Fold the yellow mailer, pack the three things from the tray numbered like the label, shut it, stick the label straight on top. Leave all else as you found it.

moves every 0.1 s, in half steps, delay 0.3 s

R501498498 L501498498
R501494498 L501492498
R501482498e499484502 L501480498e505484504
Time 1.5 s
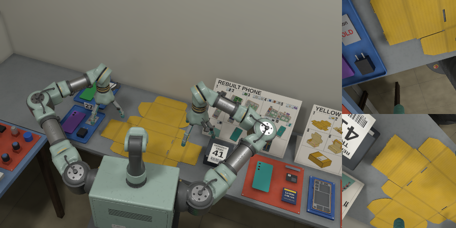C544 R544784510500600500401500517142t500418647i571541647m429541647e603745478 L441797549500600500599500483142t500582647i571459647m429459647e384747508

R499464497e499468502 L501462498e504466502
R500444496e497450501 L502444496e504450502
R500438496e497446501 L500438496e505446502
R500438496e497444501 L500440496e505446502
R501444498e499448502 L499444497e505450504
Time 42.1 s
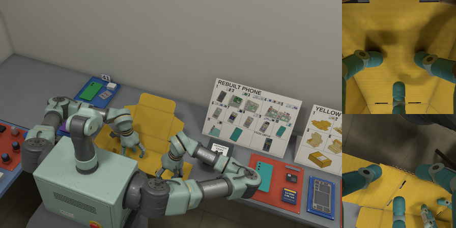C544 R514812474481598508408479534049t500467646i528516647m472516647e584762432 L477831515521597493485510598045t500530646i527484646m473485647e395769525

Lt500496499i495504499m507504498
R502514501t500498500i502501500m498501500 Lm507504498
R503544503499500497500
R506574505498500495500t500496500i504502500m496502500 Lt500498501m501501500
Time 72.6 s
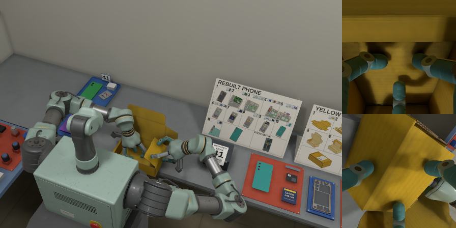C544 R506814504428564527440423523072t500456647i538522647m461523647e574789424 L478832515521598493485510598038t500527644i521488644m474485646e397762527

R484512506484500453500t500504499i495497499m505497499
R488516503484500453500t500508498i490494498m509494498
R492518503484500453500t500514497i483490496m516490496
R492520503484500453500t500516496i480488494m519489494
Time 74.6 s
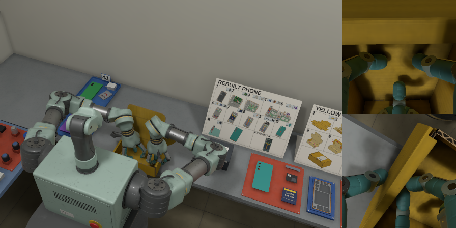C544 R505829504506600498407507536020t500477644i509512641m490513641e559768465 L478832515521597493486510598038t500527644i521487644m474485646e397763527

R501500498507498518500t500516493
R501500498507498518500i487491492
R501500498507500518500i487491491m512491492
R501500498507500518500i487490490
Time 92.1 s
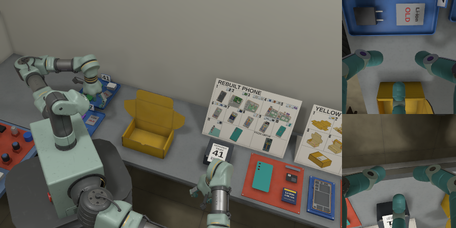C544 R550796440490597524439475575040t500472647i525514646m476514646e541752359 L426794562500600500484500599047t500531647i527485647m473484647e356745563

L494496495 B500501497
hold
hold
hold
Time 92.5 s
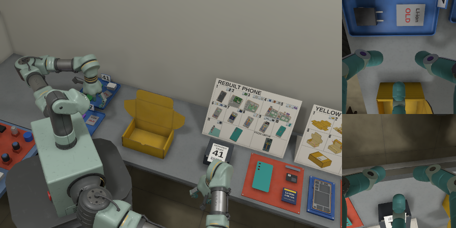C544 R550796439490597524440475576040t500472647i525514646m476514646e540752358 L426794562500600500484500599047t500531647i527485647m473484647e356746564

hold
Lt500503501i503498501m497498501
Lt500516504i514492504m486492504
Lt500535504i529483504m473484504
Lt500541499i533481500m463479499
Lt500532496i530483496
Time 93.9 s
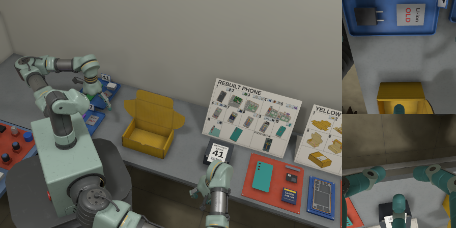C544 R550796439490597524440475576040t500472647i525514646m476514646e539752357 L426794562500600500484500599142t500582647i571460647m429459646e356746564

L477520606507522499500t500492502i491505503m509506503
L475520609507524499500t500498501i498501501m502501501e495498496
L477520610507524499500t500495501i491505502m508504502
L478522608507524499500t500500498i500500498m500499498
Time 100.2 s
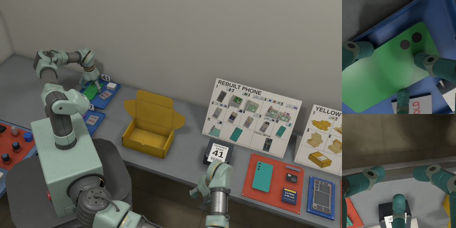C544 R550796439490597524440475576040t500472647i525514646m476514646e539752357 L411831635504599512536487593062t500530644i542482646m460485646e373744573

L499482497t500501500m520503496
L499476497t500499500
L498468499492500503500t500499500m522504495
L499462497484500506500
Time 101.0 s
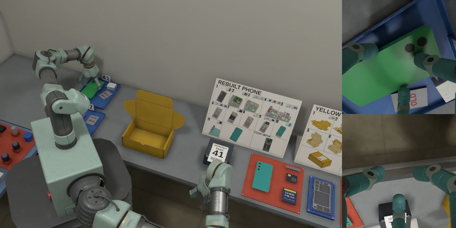C544 R550796439490597524440475576040t500472647i525514646m476514646e539752357 L411825635503600509536490593059t500529644i539485646m460486646e373743573

L485500445
L488510453e470508484
L492522470e489512491
L498530486t500501500i481504496m521505495e504508502
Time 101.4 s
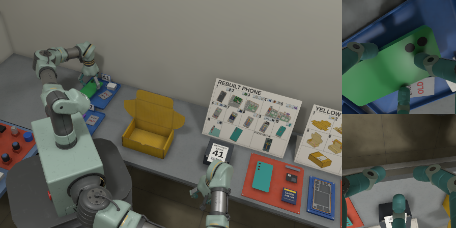C544 R550796439490597524440475576040t500472647i525514646m476514646e539752357 L410823630501600502536498593059t500529644i539485646m460486646e371743572

L500524496t500506501i487501498m515501497
Lt500516503i499494500m502494500
Lt500522502i507489500m494489500
Lt500518501i508488500m492489500
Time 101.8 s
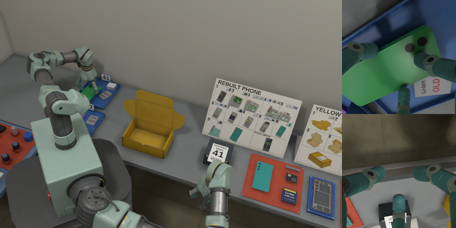C544 R550796439490597524440475576040t500472647i525514646m476514646e539752357 L408826624500600502536498593059t500529644i539486646m460486646e366744570

Li508492500m492491500
Li504496500m497496500
Li501499500
L498498499503500499500
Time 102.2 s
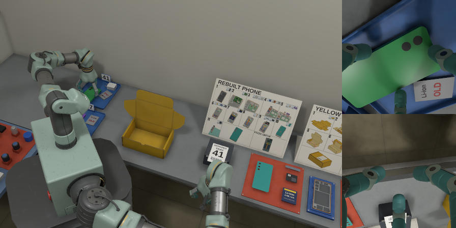C544 R550796439490597524440475576040t500472647i525514646m476514646e539752357 L408828624500600502536498593084t500551646i543476646m456477647e367744570

L501506503513500495500
L502514505524500491500
L502514505521500492500
L501506503513500495500
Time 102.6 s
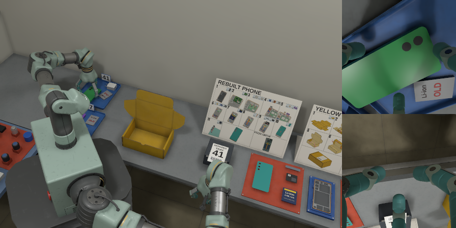C544 R550796439490597524440475576040t500472647i525514646m476514646e539752357 L408828624501600502536498593092t500554646i547473646m453473647e367744571

hold
Lt500495500i496502500m503502500
Lt500487498i489506498m510506498
Lt500488497i489506497
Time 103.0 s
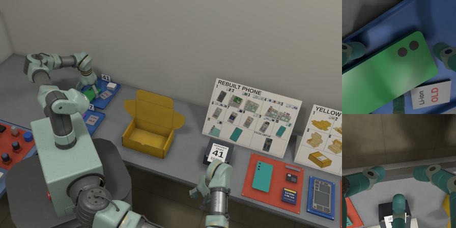C544 R550796439490597524440475576040t500472647i525514646m476514646e539752357 L409830626504599513536487593092t500554646i547473646m453473647e364745568

Lt500499500i499501500m501501500
Lt500501502i495502501m506502501
Lt500495501i487506500m513506499
Lt500488499i481509497m519510497
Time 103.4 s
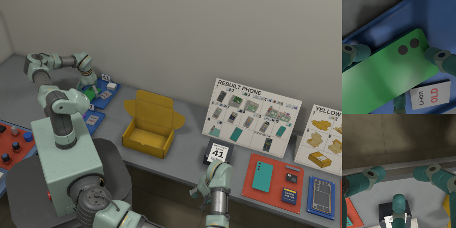C544 R550796439490597524440475576040t500472647i525514646m476514646e539752357 L409831626504599513535486592076t500542644i541477645m457477646e363745568

hold
Lt500495499m518506497
hold
hold
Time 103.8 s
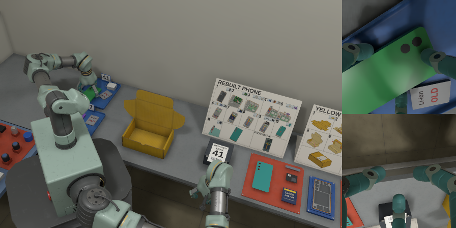C544 R550796439490597524440475576040t500472647i525514646m476514646e539752357 L409831626505599513535486592069t500536645i541481646m458481646e363745568

Li483504497
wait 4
L499494497
L499486497
L499478497
L499478497
hold
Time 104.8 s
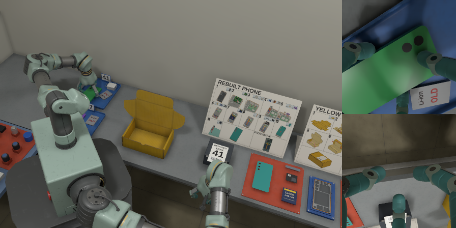C544 R550796439490597524440475576040t500472647i525514646m476514646e539752357 L409831626504599513535486592066t500534644i541483646m458482646e363745568

hold
L499494497
hold
L499488497500498500500
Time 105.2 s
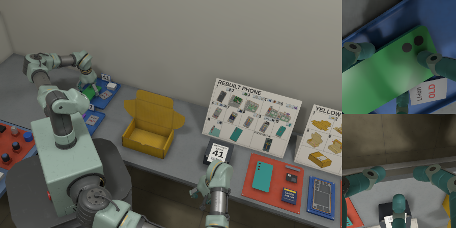C544 R550796439490597524440475576040t500472647i525514646m476514646e539752357 L409828626505599513535486592066t500534644i541483646m458482646e363745568

L500462496498490499500
L501430494496478498500
L506412487496470498500
L511412476496466500500
L521426453496466500500
L533442427496466500500e485504489
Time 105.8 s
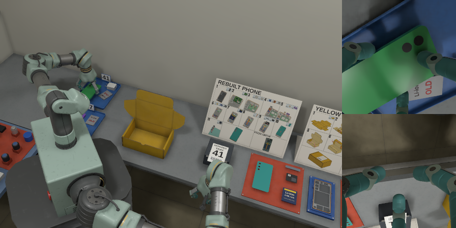C544 R550796439490597524440475576040t500472647i525514646m476514646e539752357 L409824626504599513531487594066t500534644i541483646m458482646e361745567

L546464398494468499500
L557480377495468498500
L560492365494468499500
L563496359494466499500e506502505
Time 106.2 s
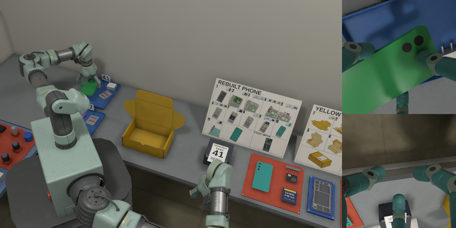C544 R550796439490597524440475576040t500472647i525514646m476514646e539752357 L412811619502599511512489599066t500534644i541483646m458482646e359744565

L565496360494466499500e517502512
L565496360494466499500e527504519
L565496360495466498500e541500525
L565496360495466498500
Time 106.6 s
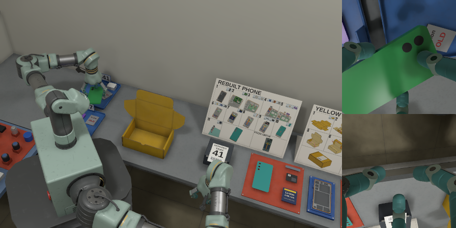C544 R550796439490597524440475576040t500472647i525514646m476514646e539752357 L420809601501600509495491599066t500534644i541483646m458482646e357744564

L566496363494466499500
L570496367494466499500
L581496378494466499500
L593498390494466499500
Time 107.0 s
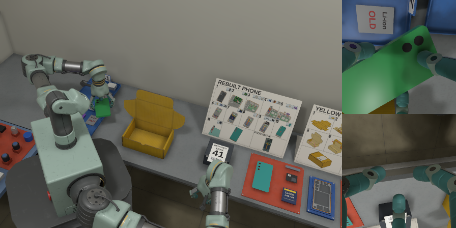C544 R550796439490597524440475576040t500472647i525514646m476514646e539752357 L433809575500600506473494596066t500534644i541483646m458482646e362745568

L609496404494466499500
L621496416495466498500e683472531
L628496430496462500500e685478517
L627498445501456503500e684482501
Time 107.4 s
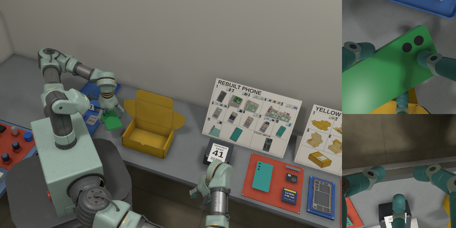C544 R550796439490597524440475576040t500472647i525514646m476514646e539752357 L446809554499600504455496589066t500534644i541483646m458482646e381740576

L623498461507444510500e679486488
L616500475512434516500
L613502487516424523500
L606502493516426523500
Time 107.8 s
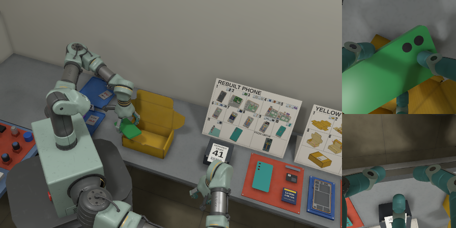C544 R550796439490597524440475576040t500472647i525514646m476514646e539752357 L467809542498600502437497578066t500534644i541483646m458482646e411736580

L575500494513446515500
L539498496
hold
hold
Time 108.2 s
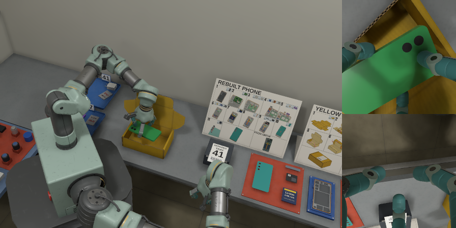C544 R550796439490597524440475576040t500472647i525514646m476514646e539752357 L486810539484599506413483546066t500534644i541483646m458482646e440735575

L496496500
hold
hold
L497498501
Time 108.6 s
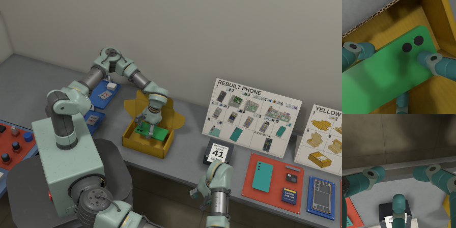C544 R550796438490597524440475576040t500472647i525514646m476514646e539752357 L491810538480598507409479535066t500534644i541483646m458482646e446735573

L497498503
hold
hold
hold
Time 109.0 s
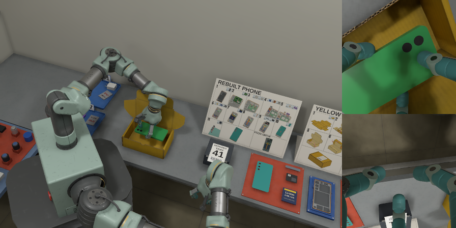C544 R550796438490597524440475576040t500472647i525514646m476514646e539752357 L491810539481598507409479535066t500534644i541483646m458482646e446735573

hold
L498524499
L497550501
L496576500500498500500
L497578501
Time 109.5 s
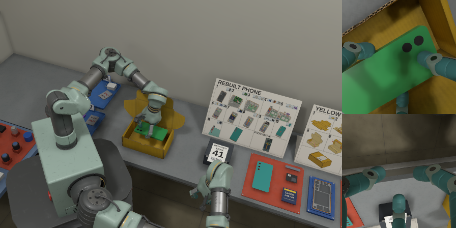C544 R550796438490597524440475576040t500472647i525514646m476514646e539752357 L491811539481598507409479535066t500534644i541483646m458482646e445735573

L497570501
L497558501
L498544499
L498532499t500501500i484505497m516505497
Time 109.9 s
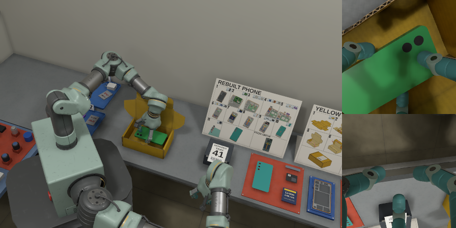C544 R550796438490597524440475576040t500472647i525514646m476514646e539752357 L491821539480598507408479534066t500534644i541483646m458482646e446742573

L496518498t500505501i489502499m511502499
Lt500514502i500496500m501497500
Lt500519502i506490501m494492501
Lt500515501i507489501m493491501
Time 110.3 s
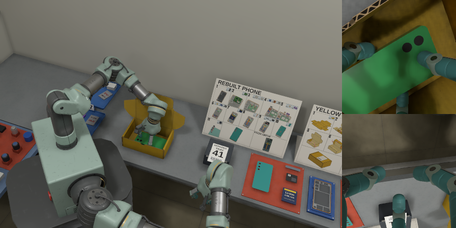C544 R550796439490597524440475576040t500472647i525514646m476514646e539752357 L491830539480598507408479534066t500534644i541483646m458482646e447748572

Li508490500m493491500
Li508490500m494490500
L500504500i507490500m494490500
Li506490500m495490500
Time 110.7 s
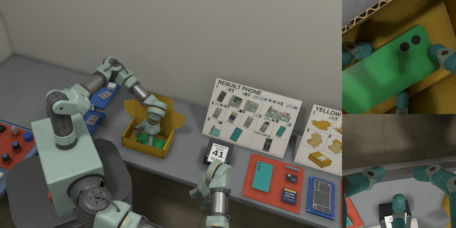C544 R550796438490597524440475576040t500472647i525514646m476514646e539752357 L490831539481598507408480534083t500552647i543479646m456480646e447748572

Lm496490500
hold
hold
Li502495501
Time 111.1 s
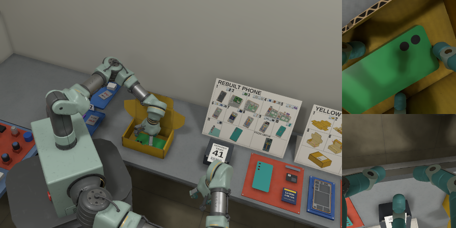C544 R550796438490597524440475576040t500472647i525514646m476514646e539752357 L490830539481598507408480534093t500554647i548473646m452474646e447748572

Li501496501
L497500501t500499500i498500501m501500500
L497470501t500496500i495504500m505504500
L497432501t500492500i489508500m511509500e501454503
